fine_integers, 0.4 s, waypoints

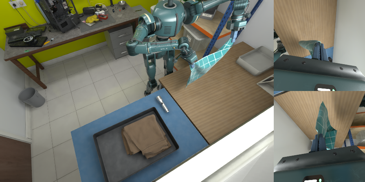R 502 -99 360, 24 45 -86, -97 3 -26, 2. L 497 213 448, 42 -3 -91, 86 -31 40, 2. Base. Camera 908 -689 1021, -50 21 -84, 44 90 -4
50187,-9869,36034,-18820,18197,1968,191,49721,21262,44844,22907,16569,4743,190,0,0,0

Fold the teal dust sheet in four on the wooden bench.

50588,-12413,39109,-19577,18902,-486,30,50657,24256,41624,21395,20364,5891,42,-9,-27,-1
